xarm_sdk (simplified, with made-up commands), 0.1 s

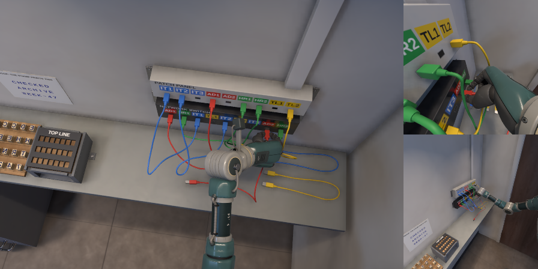R 744 -371 1065, 72 -5 -69, -5 -100 2, 2, tips 14 34 125, 16 57 126, 7 45 63, -10 43 56, -22 41 51. Base. Camera 307 -247 2076, 38 6 -93, 15 -99 0
arm.set_servo_cartesian([743.5, -371.1, 1064.9, 178.3, -46.0, -1.4])
arm.set_gripper_position(18)
arm.move_thumb(13.5, 33.6, 124.7)
arm.move_index(15.8, 56.8, 126.4)
arm.move_middle(6.7, 44.5, 63.2)
arm.move_ring(-10.0, 42.9, 56.4)
arm.move_little(-21.9, 41.5, 50.9)
base.move(0.0, 0.0, 0.0)

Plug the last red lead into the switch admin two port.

arm.set_servo_cartesian([746.4, -369.9, 1063.9, 178.3, -46.1, -1.3])
arm.set_gripper_position(0)
arm.move_thumb(16.6, 53.6, 117.7)
arm.move_index(19.8, 36.8, 118.4)
arm.move_middle(6.7, 44.5, 63.1)
arm.move_ring(-10.1, 43.1, 56.2)
arm.move_little(-21.6, 41.6, 51.4)
base.move(0.1, 0.0, 0.0)
